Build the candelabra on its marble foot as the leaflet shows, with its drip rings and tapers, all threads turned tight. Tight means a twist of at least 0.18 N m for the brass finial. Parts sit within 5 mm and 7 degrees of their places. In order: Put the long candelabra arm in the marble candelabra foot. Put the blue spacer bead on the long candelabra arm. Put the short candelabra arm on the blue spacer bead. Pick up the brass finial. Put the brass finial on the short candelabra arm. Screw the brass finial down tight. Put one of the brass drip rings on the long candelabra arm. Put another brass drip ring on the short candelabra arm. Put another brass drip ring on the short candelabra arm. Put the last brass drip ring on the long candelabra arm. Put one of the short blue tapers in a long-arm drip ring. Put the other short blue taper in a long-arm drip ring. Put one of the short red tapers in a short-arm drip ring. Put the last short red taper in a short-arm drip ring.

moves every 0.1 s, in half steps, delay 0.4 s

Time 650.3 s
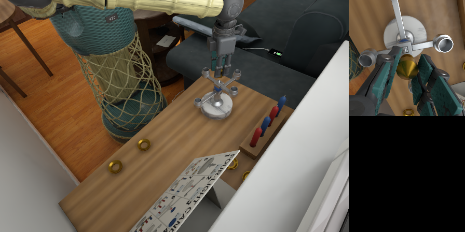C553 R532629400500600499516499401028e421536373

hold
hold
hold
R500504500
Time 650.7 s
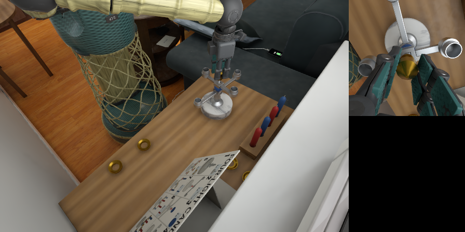C553 R532631400500600500515500401028e421537373

R500510500498500498500
R500516498
R500516500
R500514500
R500510500
R500504500
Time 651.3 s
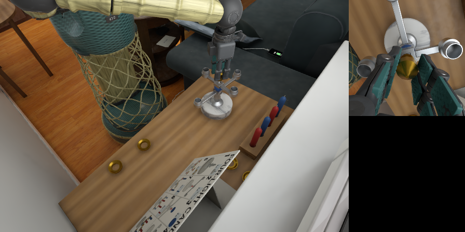C553 R532633400501600499515499401028e422538373

hold
hold
R500500500500544500500
R500500500500586500500
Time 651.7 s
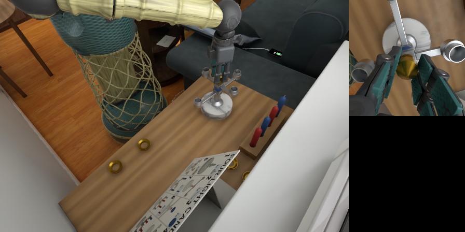C553 R532636400501600499515499401028e422539372

R500500500500602500500
R500500500500604500500
R500500498500604500500e515458533
R500500498500602500500
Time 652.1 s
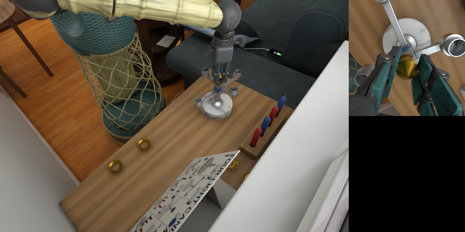C553 R532636400501600499484499401028e423536374

R498500498498604500500
R498500498498604500500
R498500498498602500500
R498500498500604500500
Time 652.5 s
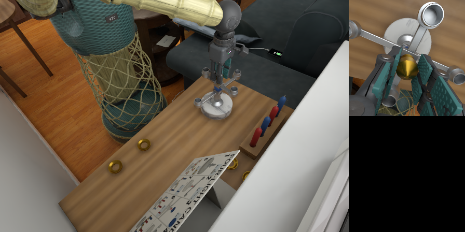C553 R532636400501600500425501434028e425530378

R498500498500604500500e520458550
R498500498498604500500
R496500498498604502500
R496500498500602502500
